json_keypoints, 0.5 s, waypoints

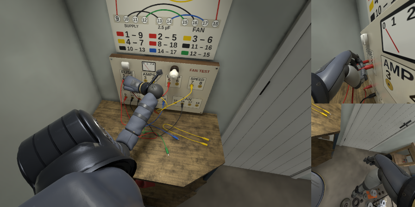R 358 -194 161, -13 -6 -99, 99 10 -14, 96, tips 15 -12 123, 21 106 124, 4 106 125, -13 107 122, -28 104 102. L 401 637 241, 15 71 -69, 54 -64 -54, 0, tips 18 -38 106, 19 -55 108, 7 -44 65, -10 -41 58, -22 -41 53. Base. Head 49 46. Camera 99 61 729, 46 53 -72, 76 -65 0
{"right": {"points": [373.9, -186.7, 279.9, 300.7, -199.5, 169.3, 415.0, -187.8, 153.1], "thumb": [15.0, -12.1, 123.1], "index": [21.1, 105.7, 124.2], "middle": [4.0, 106.3, 125.3], "ring": [-12.5, 106.7, 121.6], "little": [-28.1, 104.4, 102.2]}, "left": {"points": [382.6, 551.9, 323.9, 406.3, 630.7, 235.9, 395.4, 643.5, 246.8], "thumb": [17.8, -38.1, 105.5], "index": [19.4, -54.8, 107.5], "middle": [6.5, -44.2, 65.0], "ring": [-10.0, -40.8, 57.9], "little": [-21.6, -40.6, 52.8]}, "base": [0.0, 0.0, 0.000], "head": [0.860, 0.799]}

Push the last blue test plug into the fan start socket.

{"right": {"points": [377.5, -184.7, 278.7, 303.9, -197.5, 168.3, 418.2, -185.8, 151.8], "thumb": [14.9, -12.0, 123.1], "ring": [-12.6, 106.7, 121.6]}, "left": {"points": [339.3, 498.5, 343.1, 363.9, 574.5, 252.6, 349.2, 591.8, 267.2], "thumb": [17.9, -30.4, 106.6], "index": [17.3, -62.7, 108.1], "middle": [6.5, -43.2, 74.0], "ring": [-10.0, -40.2, 66.4], "little": [-21.6, -39.6, 58.8]}, "base": [0.0, 0.0, -0.001], "head": [0.857, 0.798]}
